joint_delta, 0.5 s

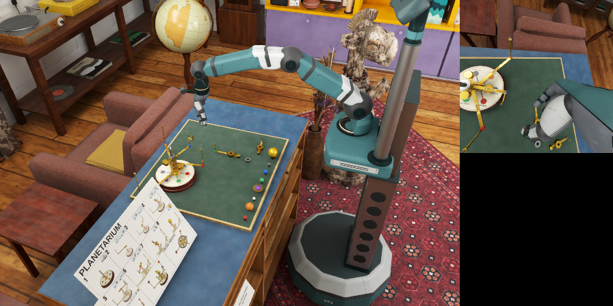R joints -14 48 56 75 63, 663 191 226, -39 45 -80, 54 -60 -60, 28, tips 15 17 125, 15 76 125, 6 44 74. Torso joints 668. Base. Camera 32 1404 1241, 29 -69 -66, -93 -36 -4

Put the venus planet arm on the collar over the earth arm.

R515578514694921496t500502500i500498500m500499500 B500500500
